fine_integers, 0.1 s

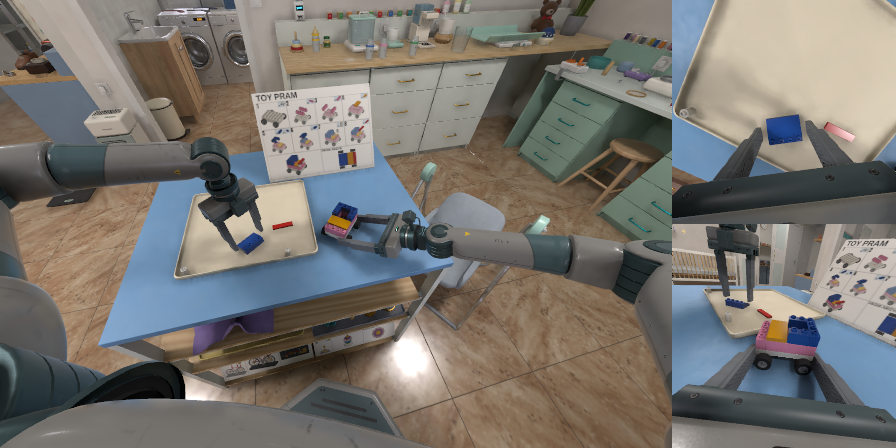R 594 68 821, 25 91 -34, 96 -26 0, 95. L 493 354 840, 1 0 -100, 89 -45 1, 78. Base. Head 12 49. Camera 131 17 1378, 64 13 -75, 20 -98 0
59389,6771,82068,-16911,-12885,-11804,9488,49321,35419,83963,26689,16502,62,7796,0,0,0,2018,8507

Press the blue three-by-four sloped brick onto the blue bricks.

59398,6816,82000,-16936,-12895,-11805,8498,49318,35463,82146,26823,16419,73,7797,-6,18,-3,2010,8507
